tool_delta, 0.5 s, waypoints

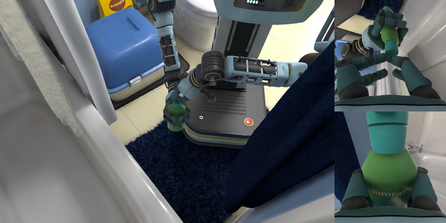R 32 862 448, 1 -5 -100, -100 1 -1, 1, tips 19 -11 126, 19 7 125, -19 9 126, -19 -11 126. L 31 768 499, -43 89 13, -49 -12 -86, 0, tips 1 -4 131, 19 -13 105, -19 -12 106, -19 12 106. Camera 1007, 0 87 50, 100 0 0

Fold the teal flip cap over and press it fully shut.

R496523507493494499499t500511497i500482492m500481491r500521490 L495496473500502500501t501508503i500500500m500500500r500500500
